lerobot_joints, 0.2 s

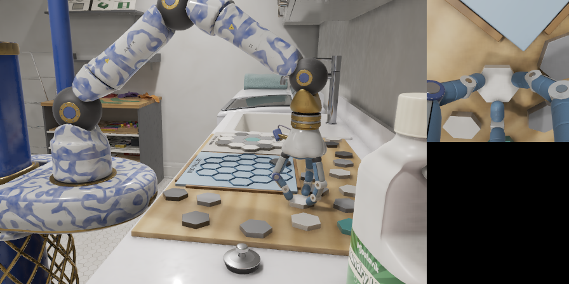R joints -10 42 -23 84 18 57 -25, 592 -44 33, 1 1 -100, 99 13 1, 37, tips 0 -26 145, 24 13 146, -23 13 146. Torso joints 586. Base. Camera 526 -784 328, -16 96 -24, 99 17 0
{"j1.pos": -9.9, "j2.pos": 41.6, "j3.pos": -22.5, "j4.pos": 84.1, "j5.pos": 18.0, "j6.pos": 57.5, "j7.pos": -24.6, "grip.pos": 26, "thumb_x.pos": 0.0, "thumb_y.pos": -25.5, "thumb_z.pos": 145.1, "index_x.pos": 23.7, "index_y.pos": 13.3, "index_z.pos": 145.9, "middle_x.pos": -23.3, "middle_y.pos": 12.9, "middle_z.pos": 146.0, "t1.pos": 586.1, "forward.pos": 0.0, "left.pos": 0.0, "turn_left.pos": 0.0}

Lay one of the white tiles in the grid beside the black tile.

{"j1.pos": -9.9, "j2.pos": 41.5, "j3.pos": -22.5, "j4.pos": 84.2, "j5.pos": 18.0, "j6.pos": 57.5, "j7.pos": -24.6, "grip.pos": 15, "thumb_x.pos": 0.0, "thumb_y.pos": -20.5, "thumb_z.pos": 143.1, "index_x.pos": 13.7, "index_y.pos": 7.3, "index_z.pos": 141.9, "middle_x.pos": -13.3, "middle_y.pos": 7.9, "middle_z.pos": 142.0, "t1.pos": 585.9, "forward.pos": 0.2, "left.pos": 0.0, "turn_left.pos": 0.0}
